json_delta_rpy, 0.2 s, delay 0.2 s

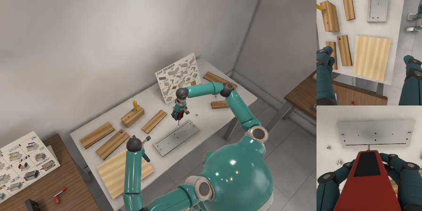R 501 -38 245, 1 -1 -100, -1 100 -1, 35, tips 0 -27 144, 12 25 146, -12 26 146. L 420 331 336, 28 -23 -93, -96 -2 -28, 126, tips 0 80 143, 12 -79 144, -12 -79 144. Base. Camera -43 534 1403, 48 -35 -80, -61 -80 -2

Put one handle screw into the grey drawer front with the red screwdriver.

{"right": {"position": {"x": -6.6, "y": 38.9, "z": -16.1}, "grip": 0.16}}
